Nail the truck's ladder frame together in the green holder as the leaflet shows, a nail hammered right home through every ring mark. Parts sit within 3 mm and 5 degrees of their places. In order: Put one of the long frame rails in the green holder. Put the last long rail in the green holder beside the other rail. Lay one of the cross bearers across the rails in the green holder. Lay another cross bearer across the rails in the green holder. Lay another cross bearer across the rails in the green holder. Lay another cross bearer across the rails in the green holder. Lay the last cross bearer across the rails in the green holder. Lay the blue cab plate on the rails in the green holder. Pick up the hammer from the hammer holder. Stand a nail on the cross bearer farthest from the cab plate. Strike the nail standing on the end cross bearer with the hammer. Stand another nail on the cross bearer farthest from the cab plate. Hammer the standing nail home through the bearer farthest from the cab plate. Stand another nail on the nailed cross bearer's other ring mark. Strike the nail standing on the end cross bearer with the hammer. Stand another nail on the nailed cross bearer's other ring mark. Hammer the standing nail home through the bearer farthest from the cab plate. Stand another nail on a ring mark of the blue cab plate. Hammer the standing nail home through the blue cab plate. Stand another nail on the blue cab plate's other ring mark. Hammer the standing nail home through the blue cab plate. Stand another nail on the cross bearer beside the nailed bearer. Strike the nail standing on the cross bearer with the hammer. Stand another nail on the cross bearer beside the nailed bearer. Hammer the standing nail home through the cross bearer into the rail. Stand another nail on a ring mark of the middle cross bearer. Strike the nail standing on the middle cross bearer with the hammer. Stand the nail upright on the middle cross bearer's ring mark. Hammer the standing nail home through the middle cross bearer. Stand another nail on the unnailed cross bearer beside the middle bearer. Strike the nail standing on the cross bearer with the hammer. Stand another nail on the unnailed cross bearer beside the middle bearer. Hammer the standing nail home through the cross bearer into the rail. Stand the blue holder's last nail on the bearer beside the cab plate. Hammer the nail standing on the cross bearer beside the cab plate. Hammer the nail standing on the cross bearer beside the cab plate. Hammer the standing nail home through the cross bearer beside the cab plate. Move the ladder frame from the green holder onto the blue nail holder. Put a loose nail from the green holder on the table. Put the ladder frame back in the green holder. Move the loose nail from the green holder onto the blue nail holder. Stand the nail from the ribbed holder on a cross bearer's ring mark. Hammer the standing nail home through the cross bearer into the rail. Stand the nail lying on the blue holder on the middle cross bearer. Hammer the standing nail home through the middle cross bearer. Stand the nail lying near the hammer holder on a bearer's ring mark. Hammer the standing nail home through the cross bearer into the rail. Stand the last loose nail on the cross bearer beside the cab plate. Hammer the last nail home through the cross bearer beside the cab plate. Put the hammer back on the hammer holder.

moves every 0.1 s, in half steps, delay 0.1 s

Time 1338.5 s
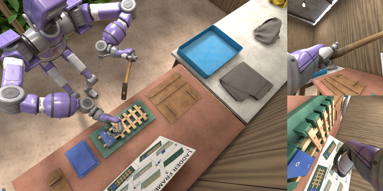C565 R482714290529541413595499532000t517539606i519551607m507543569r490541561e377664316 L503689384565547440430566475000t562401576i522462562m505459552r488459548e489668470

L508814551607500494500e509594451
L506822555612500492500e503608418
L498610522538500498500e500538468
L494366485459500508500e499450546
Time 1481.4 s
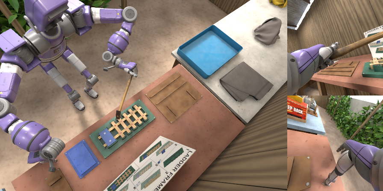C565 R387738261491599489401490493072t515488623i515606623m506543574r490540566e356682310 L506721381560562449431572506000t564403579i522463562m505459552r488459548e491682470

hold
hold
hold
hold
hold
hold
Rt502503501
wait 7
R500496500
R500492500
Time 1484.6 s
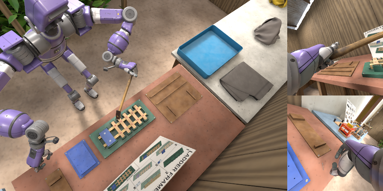C565 R395733260508599492469495405006t517531607i518561608m506543574r490540566e327678314 L506720381560562449431572506000t564403579i522463562m505459552r488459548e491682470

R510500499502446498500t500501500i500500499m499500500r500500501
R508502499502446498500i500503501m500500501r500500501e466502512
R508502499502446498500t500501501i499504502m500500501r500500501e470500513
R508502499502444498500t501504498i501496498m500500499r500500498
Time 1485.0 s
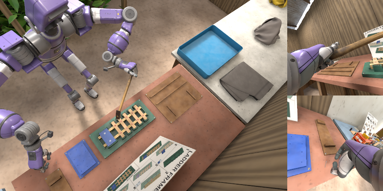C565 R398733260510599498510497401004t517532606i518560607m506543574r490540566e320679316 L506720381560562449431572506000t564403579i522463562m505459552r488459548e491682470

R508504499502444498500t501501500i500501500m500501500r500500499
R508506499502444498500t500500501m500500501
R508506499502446498500i499503502m500500501r500500501
R508504499502446500500
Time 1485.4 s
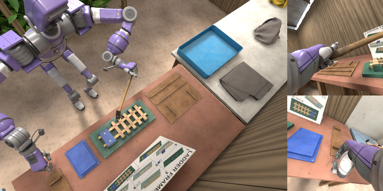C565 R400734261510599504550499413003t518534606i519560607m506544574r490540565e317680317 L506721381560562449431572506000t564403579i522463562m505459552r488459548e491682470

R508504499502444500500
R510506499502444500500
R508506499502444500500
R508506501502444500500
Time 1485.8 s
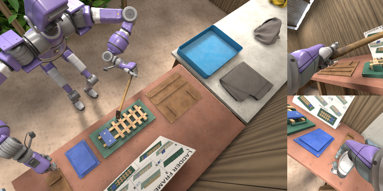C565 R401735261507599510580500440004t517533607i518561608m506544575r490540566e321681315 L506721381560562449431572506000t564403579i522463562m505459552r488459548e491682470

R508506501502448500500e540498484
R510506501502450498500e544498487
R508504501500460498500
R504504500500472500500
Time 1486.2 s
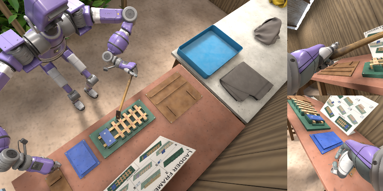C565 R403736261503599513597500474004t517533607i518561608m506544575r490540566e330681313 L506720381560562449431572506000t564403579i522463562m505459552r488459548e491681470

hold
hold
hold
R500512498500498500500
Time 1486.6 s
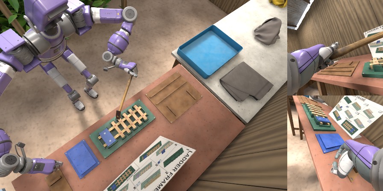C565 R403736261502599514599500483004t517533607i518561608m506544575r490540566e332681312 L506721381560562449431572506000t564403579i522463562m505459552r488459548e491682470

R498524496500496500500
R498526496
R498520496
R498516498 L500498502494500501500
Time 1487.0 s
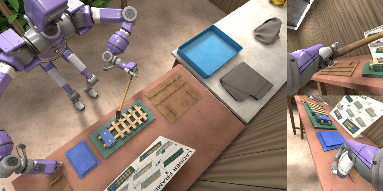C565 R403741260502599514599500485004t517533607i518561608m506544575r490540566e334683312 L506721381560562449431572506000t564403579i522463562m505459552r488459548e491682470

R500514500
R500510502
L498498500
hold
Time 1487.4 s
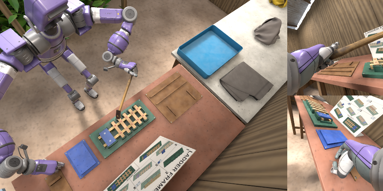C565 R403743260502599514599500484003t517534606i518561608m506544575r490540566e334684312 L506721381560561449431572506000t564403579i522463562m505459552r488459548e491682470

hold
R500500500 L500498500
hold
hold
R500502500
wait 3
Rt501499500
hold
hold
Rt500505500i501495500
hold
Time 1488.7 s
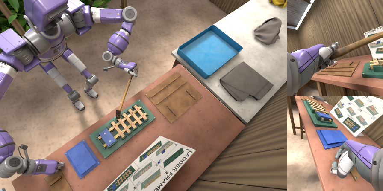C565 R403743260502599514599500484003t518534606i518560608m506543574r490540566e334684312 L506720381560561449431572506000t564403579i522463562m505459552r488459548e491682470

Ri500495500
Ri500495500
Ri500495500
Rt500501500
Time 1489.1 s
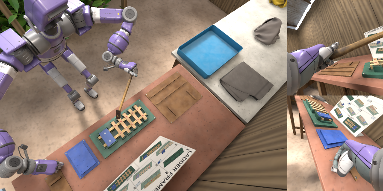C565 R403743260502599514599500484000t518538606i519553608m506543574r490540566e334684312 L506720381560561449431572506000t564403579i522463562m505459552r488459548e491682470

Rt499503500
hold
Rt500504500
Rt500500499i500498499
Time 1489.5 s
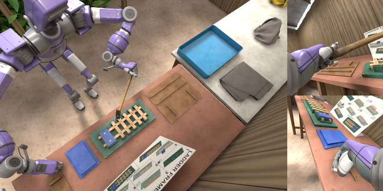C565 R403743260502599514599500484000t517540606i519552608m506543574r490540566e334684312 L506720381560561449431572506000t564403579i522463562m505459552r488459548e491682470

Rt501503498i501496498m500500498r500500498
Ri501495498m500500497r500500497
Ri501496498m500500497
Rm500500497r500500497
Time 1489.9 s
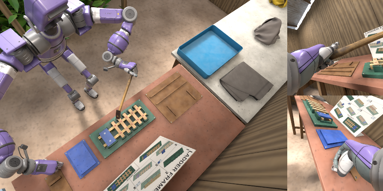C565 R403743260502599514599500484000t518540606i519551608m506543572r490540563e334684312 L506720381560561449431572506000t564403579i522463562m505459552r488459548e491682470

Rm500500497r500500497
Rm500500497
Rt500502499i500498499m500500497r500501497
hold
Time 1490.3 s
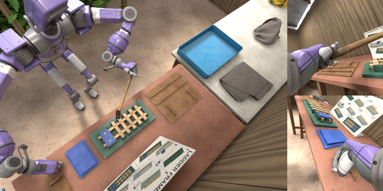C565 R403743260502599514599500484000t518540606i520551608m506543568r490540560e334684312 L506720381560561449431572506000t564403579i522463562m505459552r488459548e491682470

Rr500501499
Rr500500501
Rm500500501
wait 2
R500494500
R500484500
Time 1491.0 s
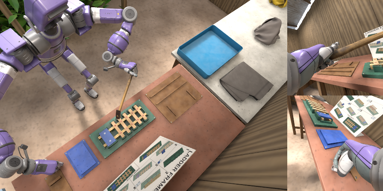C565 R403743260502599514599500485000t518540606i519551608m506543568r490541560e334684312 L506720381560561449431572506000t564403579i522463562m505459552r488459548e491682470

R500470500
R500460500
R500456500
R500460500
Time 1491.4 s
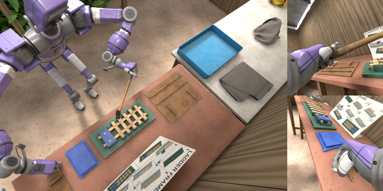C565 R403736260502599514599500485000t518540606i519551608m506543568r490541560e333682312 L506720381560561449431572506000t564403579i522463562m505459552r488459548e491682470

R498476500
hold
hold
hold
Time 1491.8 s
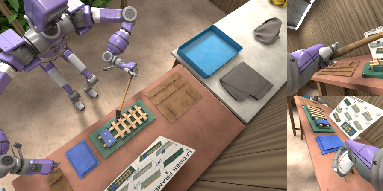C565 R403732260502599514599500484000t518540606i519551608m506543568r490541560e333681312 L506721381560561449431572506000t564403579i522463562m505459552r488459548e491682470

R519490506500512500500 L498498498502502516500
R541480511500528500500 L496496496507504531500
R559472514500540502500 L495494493509506543500
R568468518500548500500 L493494493512506552500e493460523
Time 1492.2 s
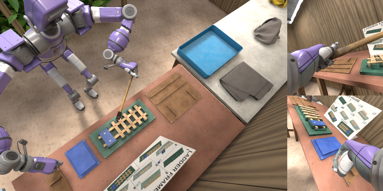C565 R410729262503599513595501467000t518540606i519551608m506543568r490541560e332679312 L505721380546575452419558512000t564403579i522463562m505459552r488459548e490678473

R578462523498552498500 L491494491516508558500
R578464523496548500500t500503499 L493494491516508558500
R582468525482530502500i500497498m500501499e539468496 L493496491514508558500e498486514
R580472525465508504500t501504498r500501499e541468496 L493496489514506556500e494472495
